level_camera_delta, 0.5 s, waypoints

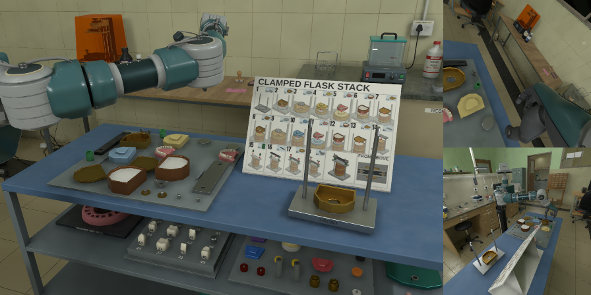R -71 324 1230, 0 100 -1, -28 1 96, 33, tips 15 13 124, 15 79 125, 6 43 73, -10 40 65, -21 39 59. Base. Camera 1397, -1 41 91, 100 2 0

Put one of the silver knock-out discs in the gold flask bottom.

R499679499501500500506t500496500i500504500m500500501r500500500l500500501 B500500500
